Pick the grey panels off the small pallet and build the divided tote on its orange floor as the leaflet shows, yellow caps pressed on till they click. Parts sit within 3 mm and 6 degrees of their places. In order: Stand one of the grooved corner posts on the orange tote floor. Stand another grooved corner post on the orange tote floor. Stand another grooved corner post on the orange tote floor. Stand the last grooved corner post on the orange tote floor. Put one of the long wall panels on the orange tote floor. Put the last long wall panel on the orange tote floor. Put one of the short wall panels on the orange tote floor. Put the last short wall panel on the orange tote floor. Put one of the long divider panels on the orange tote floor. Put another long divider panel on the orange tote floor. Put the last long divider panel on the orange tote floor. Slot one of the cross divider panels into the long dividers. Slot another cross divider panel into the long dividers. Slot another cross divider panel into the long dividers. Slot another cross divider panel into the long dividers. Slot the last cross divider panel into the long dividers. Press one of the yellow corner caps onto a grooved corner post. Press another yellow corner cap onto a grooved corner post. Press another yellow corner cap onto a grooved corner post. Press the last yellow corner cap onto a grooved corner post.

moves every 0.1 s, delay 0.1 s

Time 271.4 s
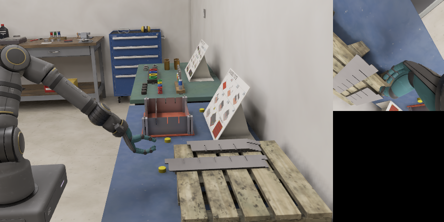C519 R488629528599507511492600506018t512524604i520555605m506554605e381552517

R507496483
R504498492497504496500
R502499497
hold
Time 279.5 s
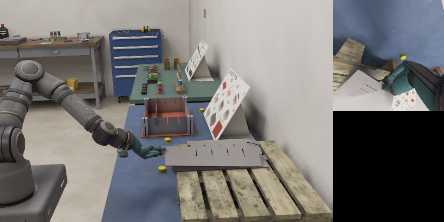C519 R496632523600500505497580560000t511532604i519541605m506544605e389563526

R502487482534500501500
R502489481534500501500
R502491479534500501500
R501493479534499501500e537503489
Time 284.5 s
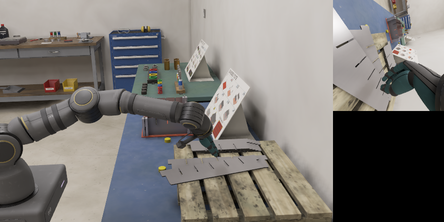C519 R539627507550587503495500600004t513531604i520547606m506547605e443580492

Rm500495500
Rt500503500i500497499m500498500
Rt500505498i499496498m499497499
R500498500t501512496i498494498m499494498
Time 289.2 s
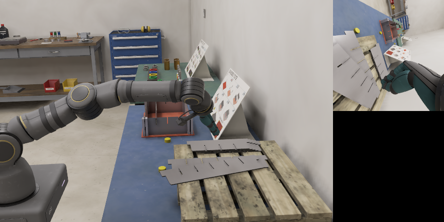C519 R540609509550586503495500600000t512534604i520540605m506542605e443575489

B519536500
B523543500
B527549500
B530555500
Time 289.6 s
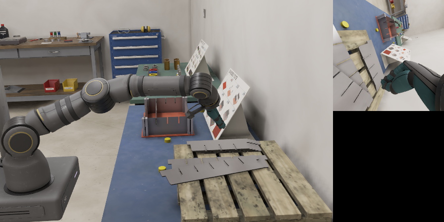C519 R547609525550586503495500600000t512534604i520540605m506542605e450575504

B532559500
B534561500
B534561500
B533560500
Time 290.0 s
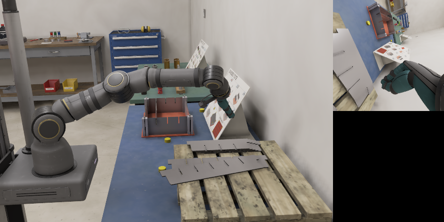C519 R560609551550586503495500600000t512534604i520540605m506542605e462575529

B531558500
B529554500
B526548500
B523541500
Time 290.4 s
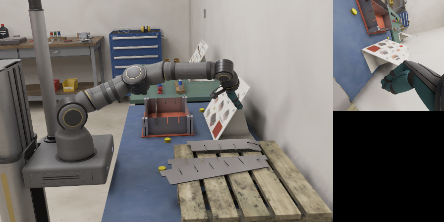C519 R573610578550587503495500600000t512534604i520540605m506542605e476575559

B518533500
B513524500
Rt501505499 B508514500
hold
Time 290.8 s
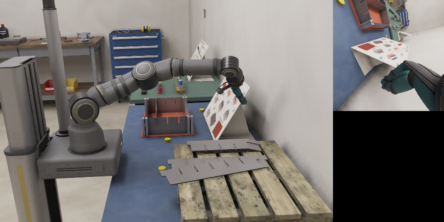C519 R578610589550587503495500600000t512534604i520540605m506542605e480575569

hold
hold
hold
hold
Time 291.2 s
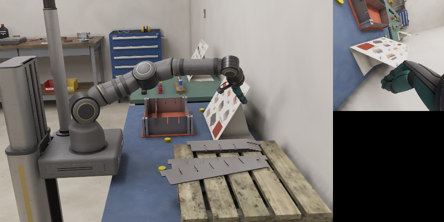C519 R578609589550586503495500600000t512535604i520540605m506542605e481575570

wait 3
R500499498
R501499493501500499500
R503497483501501498500
R505496469502501496500
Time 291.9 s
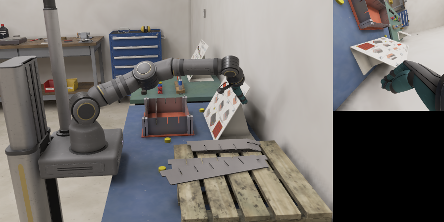C519 R578609587551586503495499600000t512535604i520540605m506542605e481575569

R506494453503502494500e500491481
R506493438504503491500e499487474
R504492424504503489500e497484466
R499491414504503486500e494482462
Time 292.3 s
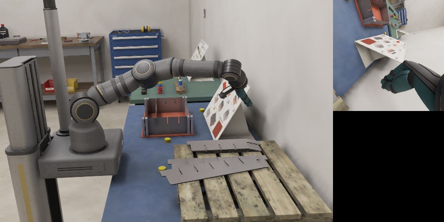C519 R580607573557582505497496600000t512535604i520540605m506542605e481573565

R494490406503503483500e491479458
R487489402502503481500e486477455
R479488401500503478500e480475453
R471486404498503475500e474473452
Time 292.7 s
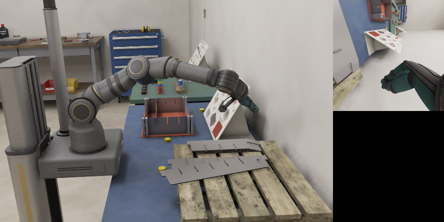C519 R579604543571570505500493600000t512535604i520540605m506542605e479567552

R464484411495502473500t500504499e467472454
R457480420490501471500e460471457
R452477431486500469500e454471462
R448474442481499468500e449471469
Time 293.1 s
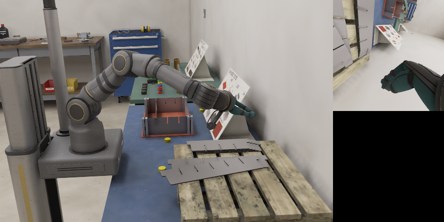C519 R567598514589545500501499600000t512535605i520540605m506542605e469558536

R445471455476497468500t500503499m499499500e446471477
R444471469471496469500e444472486
R444471483466495470500e445473496
R446475496462494472500m500498499e447475507
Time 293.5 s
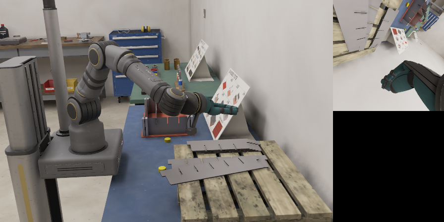C519 R548586499600505495503530595000t512535604i520540605m505542605e447546527

R448480507459493475500e451477516
R451489516457491478500e458480523
R454499523456490482500t500504499e465483529
R457510526456489486500e473486532
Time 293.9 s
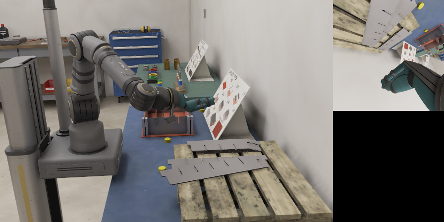C519 R533581502598481505509564576000t512535605i520540605m505542605e436540532

R458521523457489491500e481490533
R457530515460490495500t500503499e488493531
R454536503465493499500
R451539492470496502500
